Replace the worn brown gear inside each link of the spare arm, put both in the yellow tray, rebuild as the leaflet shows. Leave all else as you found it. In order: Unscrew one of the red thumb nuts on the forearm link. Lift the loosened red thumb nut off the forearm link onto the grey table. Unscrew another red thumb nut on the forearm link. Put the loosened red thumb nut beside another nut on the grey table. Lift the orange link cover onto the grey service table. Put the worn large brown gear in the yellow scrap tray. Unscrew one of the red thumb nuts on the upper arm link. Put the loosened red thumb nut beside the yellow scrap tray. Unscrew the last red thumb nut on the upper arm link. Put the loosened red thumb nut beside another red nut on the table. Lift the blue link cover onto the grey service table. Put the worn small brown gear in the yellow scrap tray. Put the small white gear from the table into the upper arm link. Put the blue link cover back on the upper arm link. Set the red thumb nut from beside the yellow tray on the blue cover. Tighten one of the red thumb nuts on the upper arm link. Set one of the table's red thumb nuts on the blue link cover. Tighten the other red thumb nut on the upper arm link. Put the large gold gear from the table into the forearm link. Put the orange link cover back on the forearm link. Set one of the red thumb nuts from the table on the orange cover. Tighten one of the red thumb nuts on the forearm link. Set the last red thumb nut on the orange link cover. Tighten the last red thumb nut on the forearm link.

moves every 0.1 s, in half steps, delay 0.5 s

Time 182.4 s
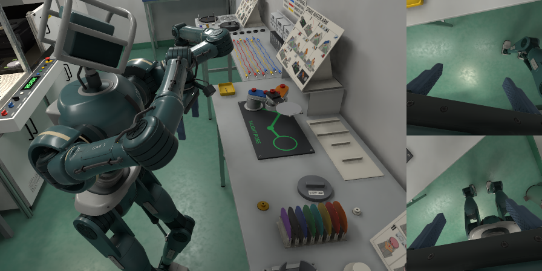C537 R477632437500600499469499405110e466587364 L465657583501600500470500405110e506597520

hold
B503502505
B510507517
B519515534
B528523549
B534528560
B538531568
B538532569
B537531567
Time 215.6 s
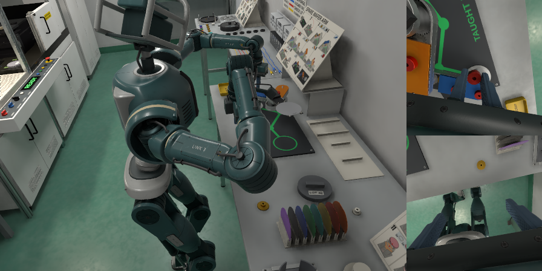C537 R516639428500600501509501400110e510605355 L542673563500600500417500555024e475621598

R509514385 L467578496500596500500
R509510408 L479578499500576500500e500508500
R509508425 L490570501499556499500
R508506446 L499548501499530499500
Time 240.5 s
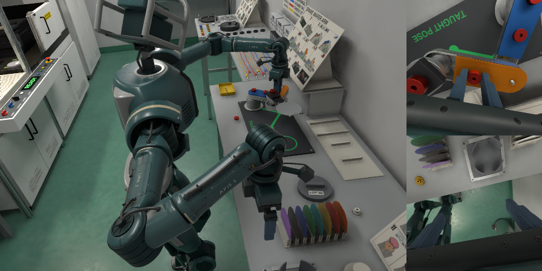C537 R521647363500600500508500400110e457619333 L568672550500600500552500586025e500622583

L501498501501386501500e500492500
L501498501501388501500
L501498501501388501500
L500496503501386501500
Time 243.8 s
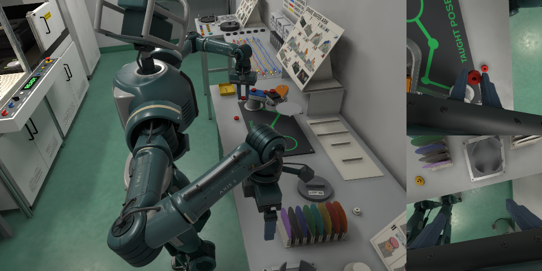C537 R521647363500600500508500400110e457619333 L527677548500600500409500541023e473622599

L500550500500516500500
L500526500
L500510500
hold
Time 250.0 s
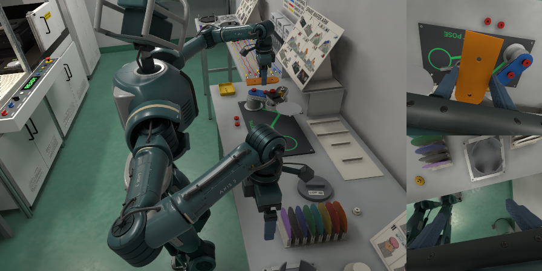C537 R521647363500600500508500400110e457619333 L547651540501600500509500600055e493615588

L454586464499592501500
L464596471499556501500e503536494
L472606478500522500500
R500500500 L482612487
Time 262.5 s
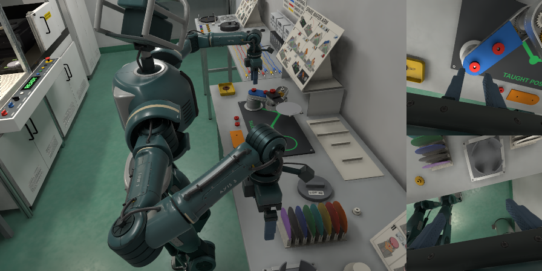C537 R521646363500600500508500400110e457619333 L546673584500600501513500401034e472622599

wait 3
L500512500500506500500
L500524500499512501500
L500540500499514501500e500502500
L500550497500514500500
L500544497501510499500
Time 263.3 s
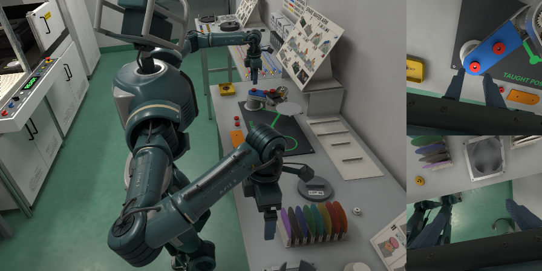C537 R521646363500600500508500400110e457619333 L546673585500600500513500401034e472622599

L499534499
L500516500
hold
hold
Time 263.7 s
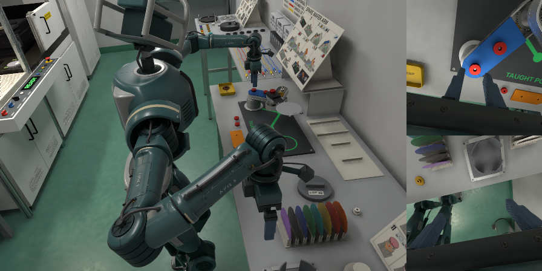C537 R521646363500600500508500400110e457619333 L546678585499600500506500400034e472623599

L500500500500500500476
hold
hold
hold
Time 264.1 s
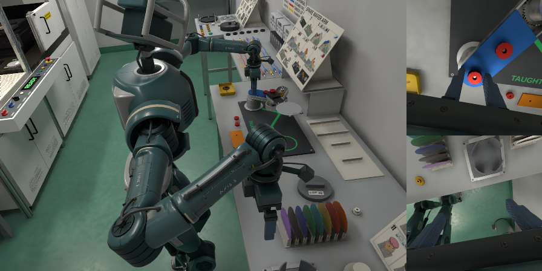C537 R521646363500600500508500400110e457619333 L546685584500600500501500400034e472624599

L501500501500492500500
L501500501500454500500
L501500501500414500500
L501498501500392500500
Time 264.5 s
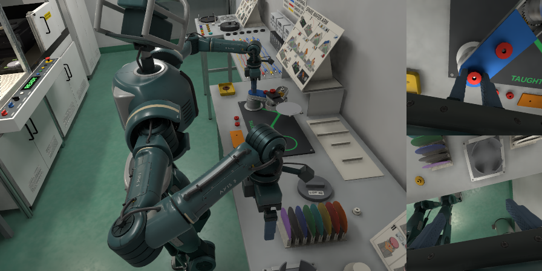C537 R521646363500600500508500400110e457619333 L546685584500600500501500400024e472624599

L501498501499388501500
L501498501499386501500
L501498501500386500500
L501498501500388500500e499492501
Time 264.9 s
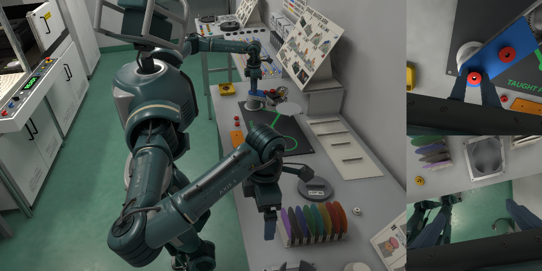C537 R521646363500600500508500400110e457619333 L546685584500600500523500403024e472625599

L500498503500390500500
L500498503500388500500
L500498503500388500500
L500498503499388501500
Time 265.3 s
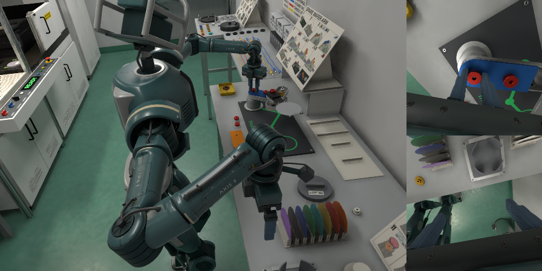C537 R521646363500600500508500400110e457619333 L546685584500600500587500450024e472625599

L500498503499390501500
L500498503500388503500
L500500503500386503500
L499500501499388501500
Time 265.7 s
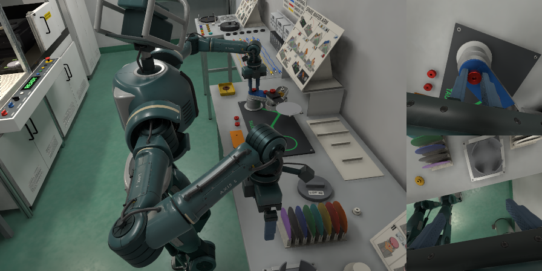C537 R521646363500600500508500400110e457619333 L546685584500600500596500529024e472625599

L499500501500390500500
L499500501499388501500
L499500501499388501500e503492500
L499500501499388501500
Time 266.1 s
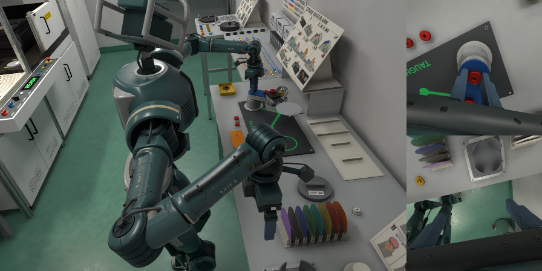C537 R521646363500600500508500400110e457619333 L546685584500600500544500590024e472625599

L499498501499390501500
L500500500499388501500
L500500500500388500500
L500500500500390500500
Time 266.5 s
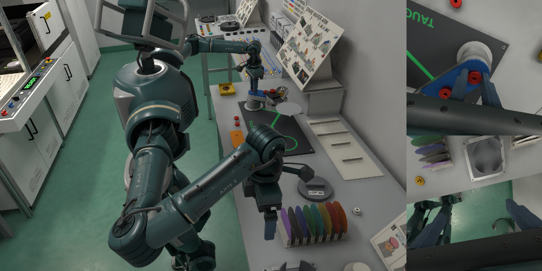C537 R521646363500600500508500400110e457619333 L546685584500600500464500593024e472626599

L500498500499388501500
L500498500499390501500
L500498500499388501500
L500498500499388501500
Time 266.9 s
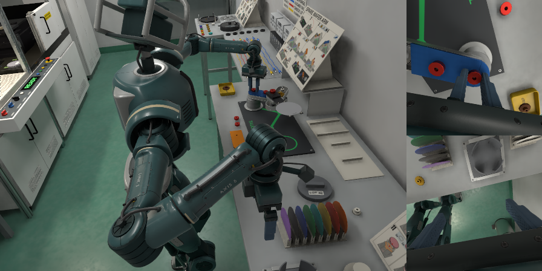C537 R521646363500600500508500400110e457619333 L546685584500600500408500538024e472625599

L500500500499396501510
L501500501499434501507
L501500501499474501500
hold
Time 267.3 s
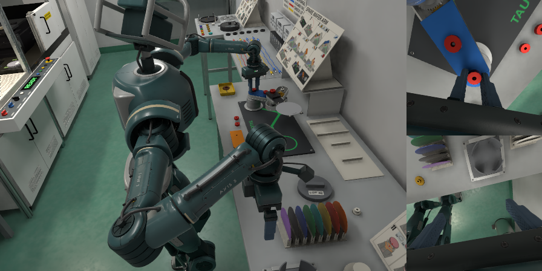C537 R521646363500600500508500400110e457619333 L546685584500600500409500459024e472626599

L499500499500508500500e499490501
L499500499500546500500
L500498500500588500500
L500500500500608500500
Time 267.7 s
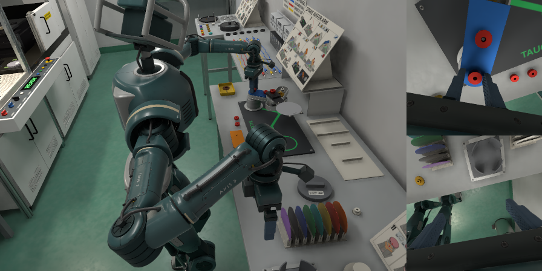C537 R521646363500600500508500400110e457619333 L546685585500600500448500414031e472626599

L500500500500612500500
L500500500501610499500
L500500500501610499500
L500500500500610500500
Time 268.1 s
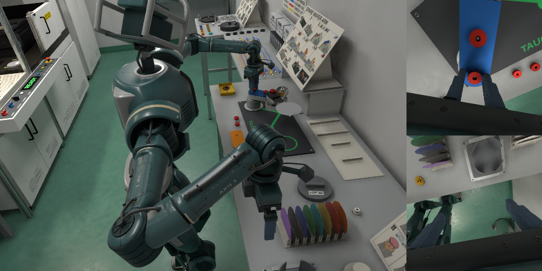C537 R521646363500600500508500400110e457619333 L546685584500600500431500427031e472625599

L500500500500610500500
L500500500500612500500
L500500500501612499500e499492501
L500500500500610497500
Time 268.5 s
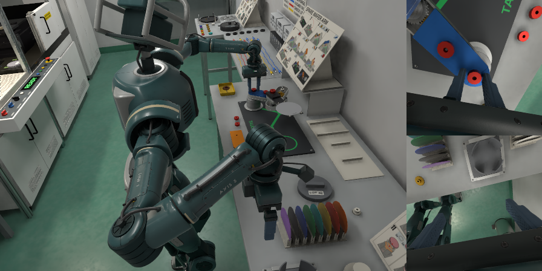C537 R521646363500600500508500400110e457619333 L546685584500600500400500501031e472626599

L500500500499612499500
L500500500500612500500
L500500500500610500500
L500500500500610500500
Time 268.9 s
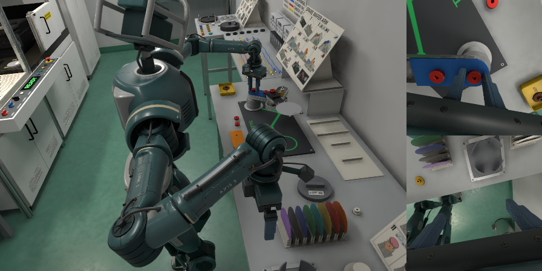C537 R521646363500600500508500400110e457619333 L546685584499600500432500573031e472626599

L500500500500610500500
L500500500501610499500
L500500500501610499500
L500500500500610500500e500496500
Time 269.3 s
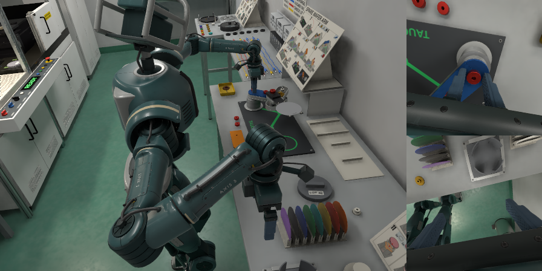C537 R521646363500600500508500400110e457619333 L546685584500600500498500600031e472625599

L500500500500612500500
L500500500500612500500
L500500500500612500500
L500500500500610500500
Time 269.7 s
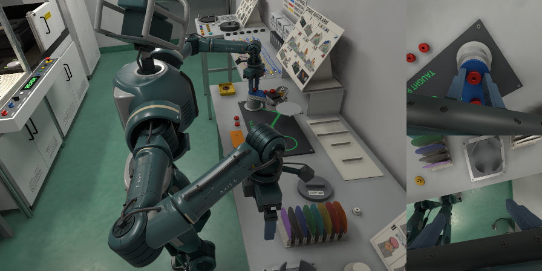C537 R521646363500600500508500400110e457619333 L546685584500600500578500563031e472625599

L500500500500610500500
L500500500500612500500e503492500
L500500500499610499500
L500500500499610499500
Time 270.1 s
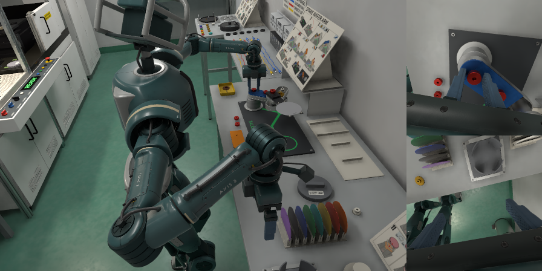C537 R521646363500600500508500400110e457619333 L546685584500600500599500486031e472625599

L500500500501604499500
L500500500501566499500
L500500500500524500500
hold
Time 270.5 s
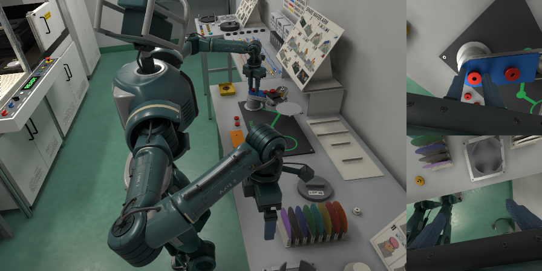C537 R521646363500600500508500400110e457619333 L546685584500600500558500418031e472625599

hold
L500500500500500500479
hold
hold
